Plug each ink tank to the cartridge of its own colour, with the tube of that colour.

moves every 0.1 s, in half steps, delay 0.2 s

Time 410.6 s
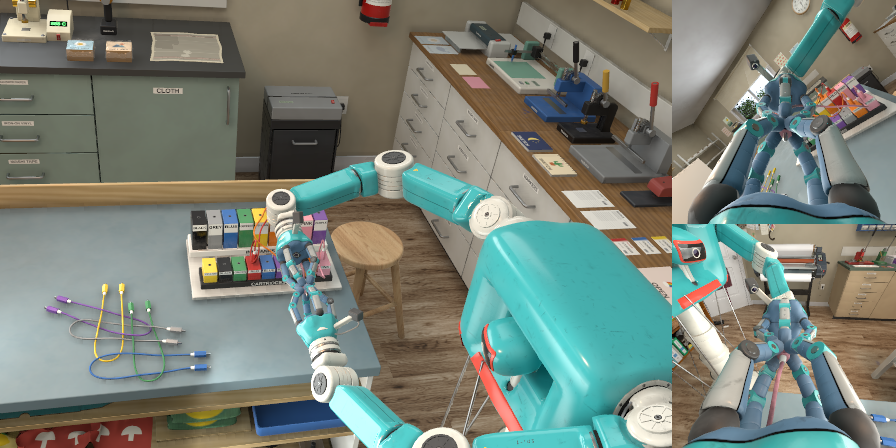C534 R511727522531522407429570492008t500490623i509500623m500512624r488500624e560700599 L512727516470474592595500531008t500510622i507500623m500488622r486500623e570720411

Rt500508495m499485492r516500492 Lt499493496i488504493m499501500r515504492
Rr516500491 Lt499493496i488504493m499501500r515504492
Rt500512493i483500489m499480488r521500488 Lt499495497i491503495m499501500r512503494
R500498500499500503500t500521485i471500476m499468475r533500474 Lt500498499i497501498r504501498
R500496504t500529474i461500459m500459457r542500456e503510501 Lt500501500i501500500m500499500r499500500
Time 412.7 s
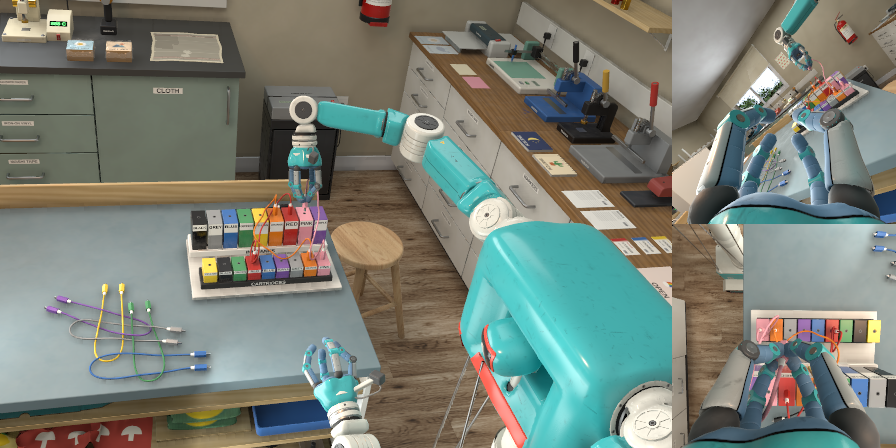C534 R508725608508595471415522548004t500493621i506500621m500510623r487500624e575678608 L523736485469474592595500532030t500522623i521500623m500478623r478500623e577727379

R499544599535500510500t500527477i464500462m500460459r543500456
R497546584530500508500t500529473i462500456m500458452r545500449
R499538563522500506500t500529474i463500457m500458453r545500450
R500524541514500504500t500526478i465500463m500461460r543500457
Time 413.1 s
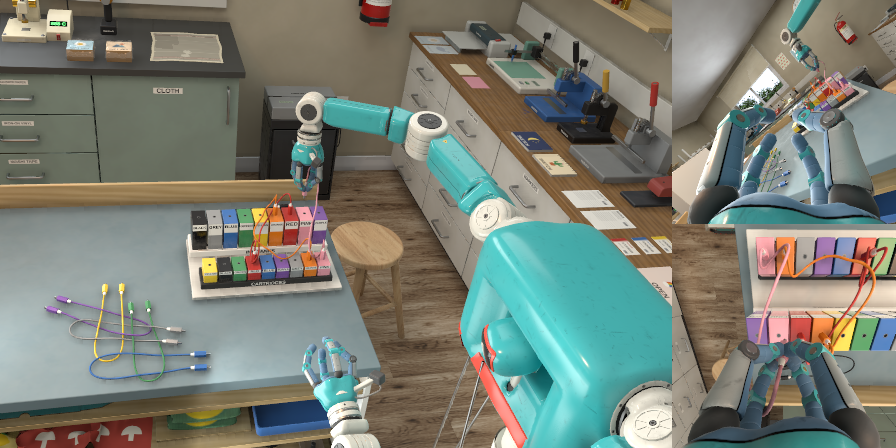C534 R508735629501600495414503551003t500493621i506500621m500510623r487500624e576678609 L523736485470474592595500532030t500522623i521500623m500478623r478500623e577727379

R502510520508500502500t500522483i469500471m500464468r539500465
hold
hold
hold
